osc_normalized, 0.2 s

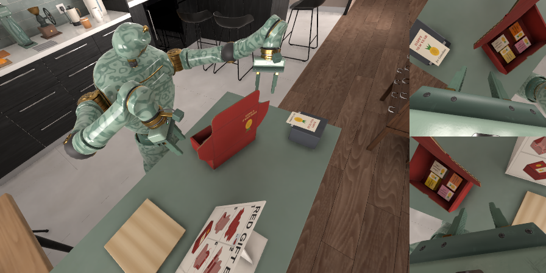R 637 -125 203, 23 23 -95, 67 -74 -2, 51. L 684 285 201, 16 -28 -95, -84 -54 2, 50. Base. Camera 1008 -285 674, -53 38 -76, 69 71 -12

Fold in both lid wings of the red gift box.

[0.053, 0.012, -0.009, 0.000, 0.001, 0.007, 0.07, 0.052, -0.025, -0.006, 0.000, 0.000, 0.000, 0.09, 0.000, 0.000, 0.000]
